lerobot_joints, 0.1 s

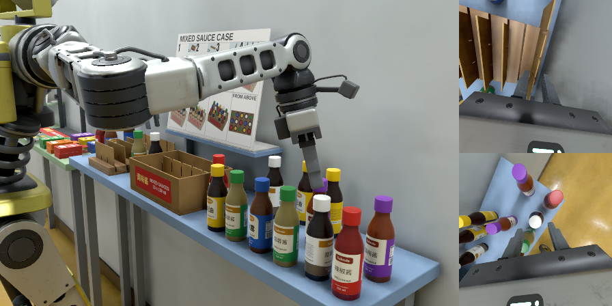R joints 130 104 -120 101 -108 89 -136, 336 -578 187, 18 -19 -97, -71 -70 0, 50. L joints 91 57 -99 86 -93 74 -61, 521 339 137, 15 0 -99, 99 -1 15, 26. Torso joints 429. Base. Camera -213 -1031 390, 61 76 -23, 78 -62 0
{"right_j1.pos": 129.8, "right_j2.pos": 103.8, "right_j3.pos": -120.3, "right_j4.pos": 101.2, "right_j5.pos": -107.7, "right_j6.pos": 89.4, "right_j7.pos": -136.2, "right_grip.pos": 45, "left_j1.pos": 91.3, "left_j2.pos": 56.6, "left_j3.pos": -99.4, "left_j4.pos": 85.8, "left_j5.pos": -93.1, "left_j6.pos": 74.2, "left_j7.pos": -60.5, "left_grip.pos": 23, "t1.pos": 429.3, "forward.pos": 0.0, "left.pos": 0.0, "turn_left.pos": 0.0}

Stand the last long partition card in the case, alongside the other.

{"right_j1.pos": 129.8, "right_j2.pos": 103.8, "right_j3.pos": -120.4, "right_j4.pos": 101.2, "right_j5.pos": -107.7, "right_j6.pos": 89.4, "right_j7.pos": -136.2, "right_grip.pos": 45, "left_j1.pos": 90.7, "left_j2.pos": 56.3, "left_j3.pos": -99.5, "left_j4.pos": 85.5, "left_j5.pos": -93.3, "left_j6.pos": 73.6, "left_j7.pos": -60.4, "left_grip.pos": 23, "t1.pos": 429.3, "forward.pos": -0.1, "left.pos": 0.0, "turn_left.pos": 0.0}
